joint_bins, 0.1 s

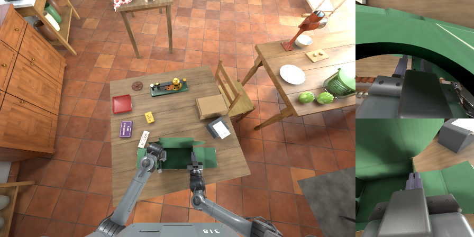R joints -13 16 -64 75 55 -8 29, 310 -105 72, 87 2 -50, 2 -100 0, 2. L joints -15 3 -21 94 -2 -86 24, 280 116 83, -13 0 -99, 2 -100 0, 37. Torso joints 659. Base. Head 0 69. Camera 216 0 986, 36 0 -93, 0 -100 0

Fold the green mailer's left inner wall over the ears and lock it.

128 128 128 128 128 128 128 11 121 132 133 141 127 129 125 70 128 128 128 128 128 128
